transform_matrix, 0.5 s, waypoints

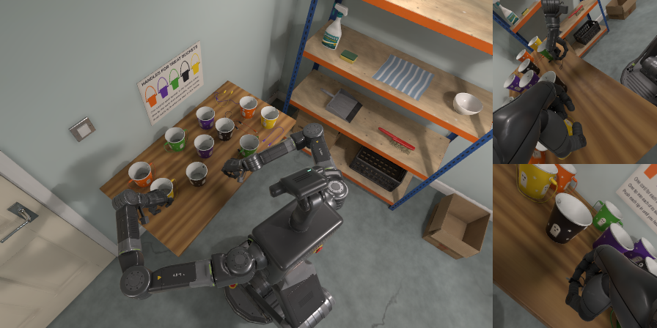R 460 -45 858, 2 6 -100, 89 46 4, 0, tips 18 36 106, 19 54 109, 6 45 63, -10 42 57, -22 42 51. L 443 326 963, -5 0 -100, -4 100 0, 11, tips 18 -28 106, 17 -66 108, 6 -44 74, -10 -41 66, -21 -40 59. Base. Camera -107 375 2143, 38 -36 -85, -60 -80 7
right matrix: -0.458 0.889 0.019 0.460 0.888 0.456 0.058 -0.045 0.042 0.043 -0.998 0.858; gripper: 0.000; thumb: 0.018 0.036 0.106; index: 0.019 0.054 0.109; middle: 0.006 0.045 0.063; ring: -0.010 0.042 0.057; little: -0.022 0.042 0.051
left matrix: -0.998 -0.038 -0.046 0.443 -0.037 0.999 -0.004 0.326 0.047 -0.003 -0.999 0.963; gripper: 0.011; thumb: 0.018 -0.028 0.106; index: 0.017 -0.066 0.108; middle: 0.006 -0.044 0.074; ring: -0.010 -0.041 0.066; little: -0.021 -0.040 0.059
base: 0.000 0.000 0.000

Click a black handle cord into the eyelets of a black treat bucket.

right matrix: -0.360 0.895 0.264 0.553 0.933 0.344 0.107 -0.083 0.005 0.285 -0.958 1.029; thumb: 0.019 0.050 0.098; index: 0.022 0.041 0.099; middle: 0.006 0.044 0.063; ring: -0.010 0.042 0.056
left matrix: -0.998 -0.038 -0.047 0.442 -0.037 0.999 -0.004 0.326 0.047 -0.003 -0.999 0.962; thumb: 0.017 -0.029 0.106; middle: 0.006 -0.043 0.073; little: -0.022 -0.040 0.058
